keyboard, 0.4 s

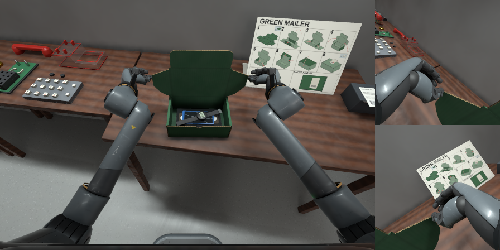R 241 456 551, -56 47 68, 77 0 63, 10, tips 17 36 122, 25 62 124, 6 63 124, -14 64 121. L -151 457 554, 57 47 67, 76 0 -65, 11, tips 17 -36 122, 25 -63 125, 6 -63 125, -14 -63 121. Base. Head 0 54. Camera 639, 0 81 58, 100 0 0

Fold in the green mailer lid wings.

R> a19 r2 s29 z15 thumb 0 -8 1 index 0 2 0 middle 0 2 0 ring 0 1 0 L> d20 r1 s28 z13 thumb -1 6 1 index 0 -2 0 middle 0 -1 0 ring 0 -1 0
